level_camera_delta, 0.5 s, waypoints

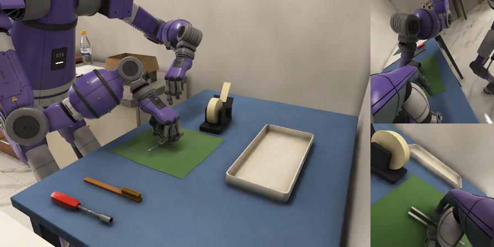R -55 386 721, 0 100 1, 84 1 -54, 6, tips 18 32 107, 18 60 108, 6 44 63, -10 42 56. L -38 324 921, 0 100 0, 38 0 92, 24, tips 15 -19 124, 15 -74 125, 6 -44 74, -10 -40 66. Base. Camera 396, 0 42 91, 100 0 0

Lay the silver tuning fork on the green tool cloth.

R500511500500500500503t500497500i500502500m500500500r500500500 L500500500500500500499t500500500i500500500m500500500r500500500 B500500500
